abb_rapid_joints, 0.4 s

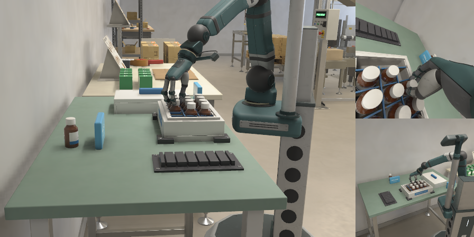R joints -59 4 116 22 -1, 303 438 105, 1 0 -100, 50 87 0, 20, tips 15 28 124, 22 62 126, 4 64 125. Torso joints 492. Base. Camera -35 1716 393, 24 -94 -26, -97 -26 2
MoveAbsJ [-59.3,4.2,116.3,22.2,-1.3], vmax, fine, tool0;
g_MoveTo 20.0;
Set_thumb [15.1,28.0,124.4];
Set_index [21.8,61.6,125.6];
Set_middle [3.8,64.4,125.5];
Set_torso [491.9];
Set_base [0.0,0.0,0.0];

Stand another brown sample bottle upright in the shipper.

MoveAbsJ [-59.3,4.4,116.3,22.0,-1.3], vmax, fine, tool0;
g_MoveTo 30.4;
Set_thumb [14.9,21.8,124.4];
Set_index [21.9,67.6,125.6];
Set_middle [3.8,70.1,125.3];
